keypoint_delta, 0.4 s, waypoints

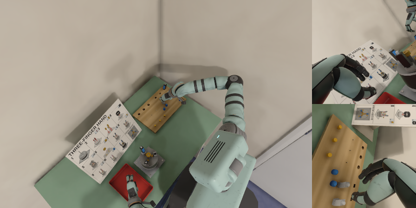R 55 1143 758, 11 88 46, -97 20 -16, 28, tips 12 19 104, 20 60 105, 5 60 106. L -136 1126 240, -7 79 61, 43 58 -69, 24, tips 13 -21 104, 18 -58 105, 4 -58 105. Base. Camera 2086, -1 85 53, 100 1 0

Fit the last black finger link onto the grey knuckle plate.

R471514578558493462553498506t500500500 L500500500498498503502503497t500500500i500500501m500500500 B500500500
